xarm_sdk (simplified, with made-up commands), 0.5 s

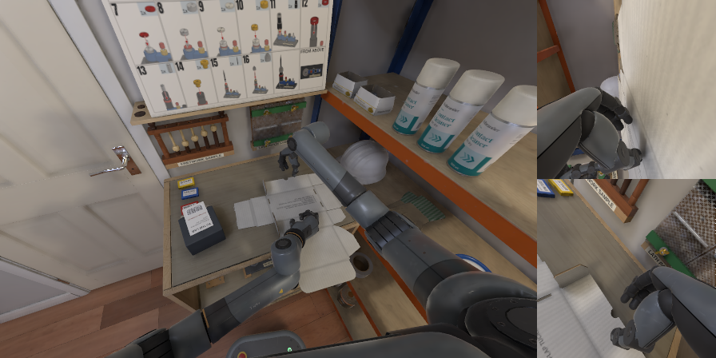R 684 -164 97, -13 -5 -99, 86 50 -14, 41, tips 17 18 123, 26 75 124, 6 75 125, -13 40 67. L 490 -174 29, 83 6 -56, -14 98 -11, 40, tips 17 -18 123, 26 -75 125, 6 -75 124, -13 -40 67. Base. Head -7 47. Camera 130 -10 653, 68 -8 -73, -12 -99 0
right.set_servo_cartesian([683.6, -164.0, 97.5, -172.1, -1.0, 120.0])
right.set_gripper_position(360)
right.move_thumb(17.1, 17.7, 123.4)
right.move_index(26.1, 74.7, 124.4)
right.move_middle(5.6, 74.9, 124.6)
right.move_ring(-13.1, 40.4, 66.7)
left.set_servo_cartesian([489.9, -174.1, 28.9, -169.3, 55.1, -163.0])
left.set_gripper_position(355)
left.move_thumb(17.0, -18.4, 123.4)
left.move_index(26.1, -75.0, 124.6)
left.move_middle(5.6, -74.9, 124.3)
left.move_ring(-13.1, -40.4, 66.5)
base.move(0.0, 0.0, 0.0)
head.move(-6.9, 46.9)

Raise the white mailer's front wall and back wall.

right.set_servo_cartesian([712.5, -129.0, 76.3, -162.0, -0.8, 100.2])
right.move_thumb(16.9, 17.3, 123.1)
right.move_index(25.8, 74.3, 124.3)
right.move_middle(5.6, 75.4, 124.1)
right.move_ring(-13.2, 40.5, 66.8)
left.set_servo_cartesian([490.9, -174.2, 20.7, -169.3, 54.9, -163.1])
left.set_gripper_position(356)
left.move_thumb(16.8, -18.6, 122.9)
left.move_index(26.6, -75.4, 124.7)
left.move_middle(5.6, -75.0, 124.3)
left.move_ring(-13.3, -40.8, 65.7)
